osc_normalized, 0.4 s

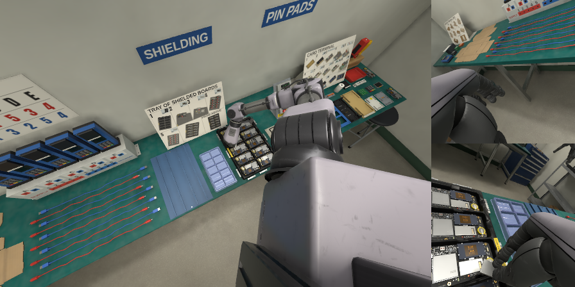R 166 -450 48, 0 0 -100, 5 100 0, 0, tips 14 40 125, 21 53 126, 5 44 65, -12 42 57, -28 40 52. L 299 360 194, 0 0 -100, -100 0 0, 96, tips 15 12 123, 26 -105 124, 5 -106 125, -16 -106 122, -40 -102 103. Base. Head -76 66. Camera 174 -58 900, 10 -40 -91, -97 -24 0

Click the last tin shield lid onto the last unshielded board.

[-0.191, -0.118, -0.009, -0.001, 0.003, 0.228, 1.00, 0.000, 0.000, 0.000, 0.000, 0.000, 0.000, 0.000, 0.000, 0.000, 0.000, 0.000, 0.000, 0.000, 0.000, 0.000, 0.000, 0.000, 0.000, 0.000, 0.000, 0.000, -1.00, 0.000, 0.000, 0.000, 0.000, 0.000, 0.000, 0.000, 0.000, 0.000, 0.000, 0.000, 0.000, 0.000, 0.000, 0.000, 0.000, 0.000, 0.000, 0.000, 0.000]
